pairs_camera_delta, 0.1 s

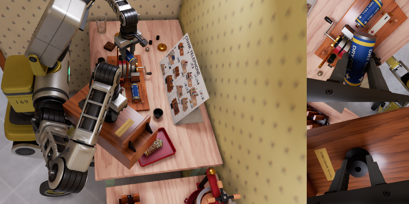R -147 39 911, -11 55 83, -80 -55 26, 32. L -116 -212 1209, -10 55 83, -78 47 -41, 35. Base. Camera 1844, 10 -55 -83

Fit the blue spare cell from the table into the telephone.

R: position x=+0 y=-2 z=-3 rotation rx=-0.1 ry=+0.1 rz=-0.1 grip=-31 | L: position x=-7 y=+37 z=-12 rotation rx=-0.7 ry=+3.9 rz=+5.8 grip=-35 | base forward=+0 left=+0 turn_left=+0.0
